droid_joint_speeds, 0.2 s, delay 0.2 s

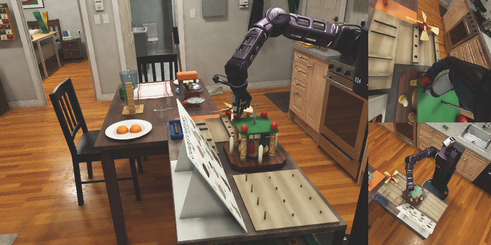R joints 111 17 -139 80 119 -78 172, 522 -142 168, 16 20 -97, -57 -78 -26, 19, tips 11 23 104, 19 54 105, 5 55 105, -9 36 47, -18 35 43. Torso joints 755. Base. Camera 792 913 617, -5 -91 -40, -100 8 -5

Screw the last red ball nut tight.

[0.18, 0.18, -0.07, 0.57, -0.81, 0.48, -1.37, 0.66, 0.000, -0.024, 0.002, 0.001, 0.023, 0.001, 0.000, 0.021, 0.002, 0.000, 0.000, 0.000, 0.000, 0.000, 0.000, -0.001, 0.000, 0.000, 0.00]
